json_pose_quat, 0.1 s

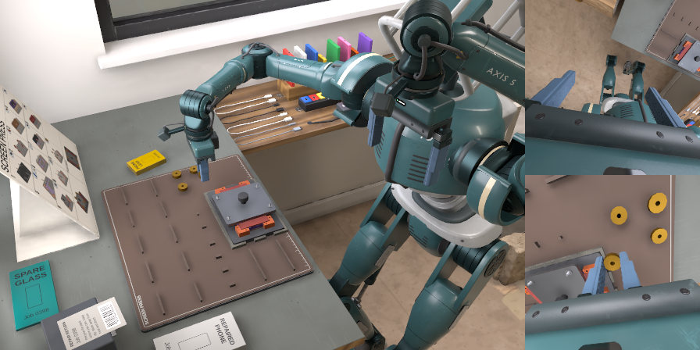R 429 -379 69, 0 0 -100, -24 -97 0, 23. L 347 176 436, 0 0 -100, 0 -100 0, 110. Base. Camera 879 600 936, -42 -65 -64, -83 55 -2
{"right": {"position": [0.429, -0.379, 0.069], "rotation": [0.001, 0.993, -0.119, 0.003], "gripper": 0.023}, "left": {"position": [0.347, 0.176, 0.436], "rotation": [0.000, 1.000, 0.001, 0.000], "gripper": 0.110}, "base": [0.000, 0.000, 0.000]}

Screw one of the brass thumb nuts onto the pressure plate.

{"right": {"position": [0.434, -0.325, 0.086], "rotation": [-0.001, 0.996, 0.085, -0.001], "gripper": 0.019}, "left": {"position": [0.348, 0.177, 0.436]}}
